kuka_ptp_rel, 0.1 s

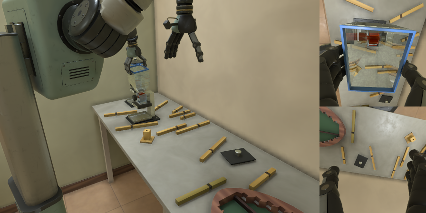R joints 144 33 -124 118 -69 38 79, 453 -173 1301, 0 0 -100, 0 100 0, 126, tips 0 -75 145, 23 74 147, 0 74 147, -23 74 147. L joints 111 43 -124 76 -69 14 -72, 645 382 1140, 13 3 -99, 96 -26 12, 96, tips 0 60 145, 23 -53 146, 0 -53 147, -23 -53 146. Torso joints 908. Base. Camera -201 -725 1441, 63 68 -38, 72 -69 -4

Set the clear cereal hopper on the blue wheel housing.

L: PTP_REL {A1 -0.24, A2 0.11, A3 -0.07, A4 -0.13, A5 0.23, A6 -0.10, A7 -0.17}
L: GRIP(80.7)
